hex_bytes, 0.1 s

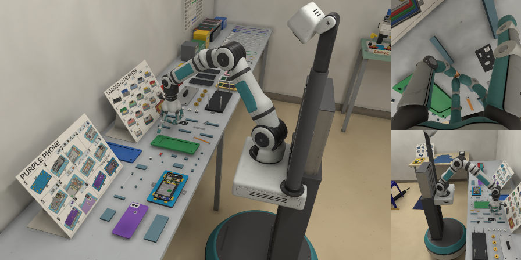R -115 996 1505, 0 100 0, 96 0 -27, 12, tips 0 -13 132, 104 -34 137, 8 12 132, -8 11 132, -107 -35 135. Base. Camera 1033, 0 57 82, 100 -1 0

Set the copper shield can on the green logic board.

6AD8507B88038046E0FFF800800800800800800800800800800800800800800800800800800
